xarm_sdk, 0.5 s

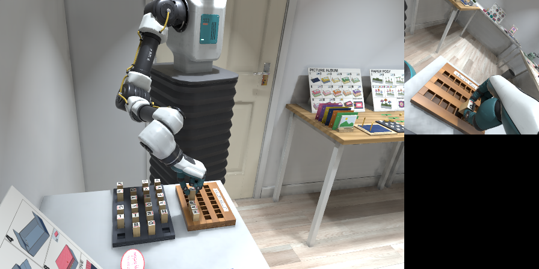R 434 -294 58, 1 4 -100, 34 94 4, 2, tips 15 35 124, 16 60 125, 7 45 63, -10 42 56, -22 42 51. Base. Camera 1031 -716 578, -73 55 -41, 57 82 7
arm.set_servo_cartesian([433.9, -293.7, 58.5, 177.6, -0.3, 160.2])
arm.set_gripper_position(20)
arm.move_thumb(15.3, 35.0, 123.8)
arm.move_index(16.2, 59.8, 125.2)
arm.move_middle(6.8, 44.7, 63.0)
arm.move_ring(-10.0, 42.2, 56.2)
arm.move_little(-22.0, 41.8, 50.8)
base.move(0.0, 0.0, 0.0)

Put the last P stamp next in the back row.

arm.set_servo_cartesian([434.4, -294.9, 54.3, 177.6, -0.1, 160.2])
arm.set_gripper_position(0)
arm.move_thumb(16.2, 44.3, 121.0)
arm.move_index(17.5, 50.1, 122.0)
arm.move_middle(6.8, 44.8, 62.9)
arm.move_ring(-10.5, 41.6, 56.8)
arm.move_little(-21.6, 41.9, 50.7)
base.move(-0.1, 0.0, 0.0)
